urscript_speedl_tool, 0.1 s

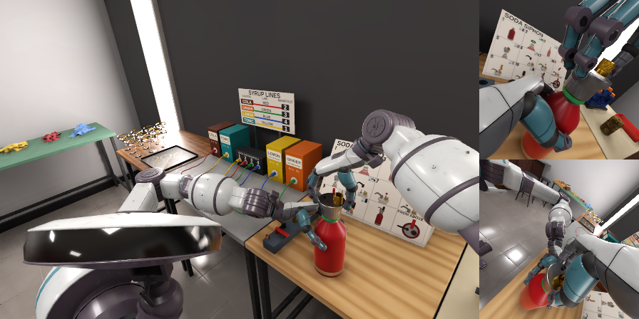R 214 456 622, 0 100 1, -81 0 59, 65, tips 21 13 153, 30 98 154, 6 99 154. L 220 590 621, 57 49 -66, -76 -1 -65, 84, tips 21 -6 153, 30 -109 155, 5 -112 155. Base. Camera 1577, -5 43 90, 99 11 0

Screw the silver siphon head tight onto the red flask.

speedl(in_tool([0.000, 0.006, 0.001, -0.03, 0.03, 1.69]), a=5) # right
rq_move(147) # right
set_thumb([0.000, 0.000, 0.000]) # right
set_index([0.000, 0.000, 0.000]) # right
set_middle([0.000, 0.000, 0.000]) # right
speedl(in_tool([0.000, 0.000, 0.000, 0.00, 0.00, 0.00]), a=5) # left
rq_move(107) # left
set_thumb([0.000, 0.000, 0.000]) # left
set_index([0.000, 0.000, 0.000]) # left
set_middle([0.000, 0.000, 0.000]) # left
set_base([0.000, 0.000, 0.00])
